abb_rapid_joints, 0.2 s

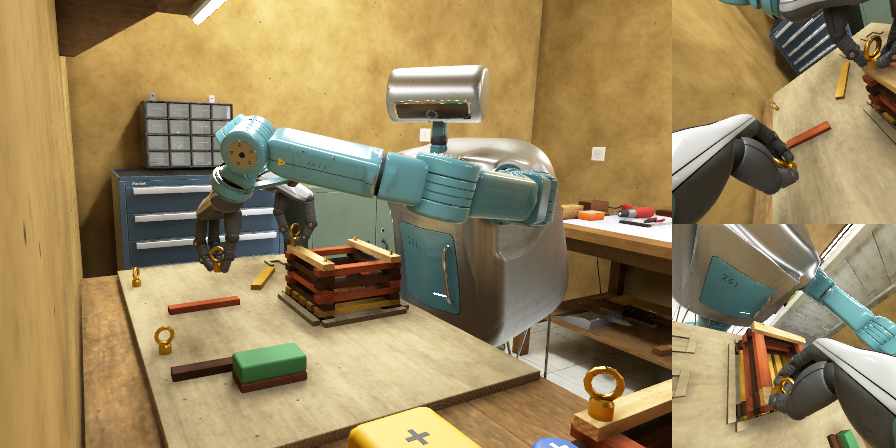R joints 122 11 -93 68 141 -89 -79, 505 8 141, -2 2 -100, -74 68 3, 9, tips 15 34 123, 21 58 125, 4 57 125. L joints 115 23 -83 56 113 -72 -39, 679 103 129, 0 0 -100, -33 94 0, 9, tips 15 -35 124, 21 -60 125, 4 -59 125. Torso joints 133. Base. Camera 877 891 338, -46 -87 -18, -89 46 1
T_ROB_R: MoveAbsJ [121.8,11.2,-92.5,67.8,140.8,-88.5,-79.1], vmax, fine, tool0;
T_ROB_R: g_MoveTo 9.0;
T_ROB_R: Set_thumb [15.2,33.7,123.5];
T_ROB_R: Set_index [21.1,58.1,124.9];
T_ROB_R: Set_middle [3.8,57.4,124.9];
T_ROB_L: MoveAbsJ [115.0,23.3,-83.5,56.1,113.2,-71.9,-38.9], vmax, fine, tool0;
T_ROB_L: g_MoveTo 9.0;
T_ROB_L: Set_thumb [14.9,-35.4,123.6];
T_ROB_L: Set_index [20.6,-59.6,124.9];
T_ROB_L: Set_middle [3.7,-59.2,124.9];
Set_torso [133.0];
Set_base [0.0,0.0,0.0];

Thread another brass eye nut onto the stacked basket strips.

T_ROB_R: g_MoveTo 0.0;
T_ROB_R: Set_thumb [14.5,41.3,121.8];
T_ROB_R: Set_index [20.6,52.9,123.0];
T_ROB_R: Set_middle [4.2,54.3,123.7];
T_ROB_L: MoveAbsJ [116.5,31.9,-80.8,72.6,114.3,-74.6,-35.1], vmax, fine, tool0;
T_ROB_L: g_MoveTo 0.0;
T_ROB_L: Set_thumb [16.1,-46.7,120.0];
T_ROB_L: Set_index [20.1,-50.9,122.0];
T_ROB_L: Set_middle [4.4,-56.0,123.0];
Set_base [-0.1,0.1,0.0];
